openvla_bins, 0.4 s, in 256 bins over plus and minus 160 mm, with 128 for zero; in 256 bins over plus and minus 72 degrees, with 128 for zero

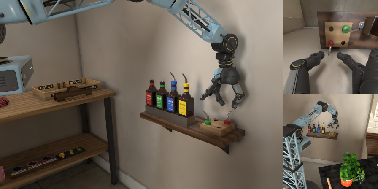R 398 38 1136, 18 92 35, -61 -17 78, 38, tips 0 -32 175, 30 123 159, 0 30 178, -30 124 157. Base. Camera 1301, -5 -97 -26

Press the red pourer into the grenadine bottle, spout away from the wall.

131 154 135 128 128 128 65 128 128 128 128 128 128 128 128 128 128 128 128 128 128 128
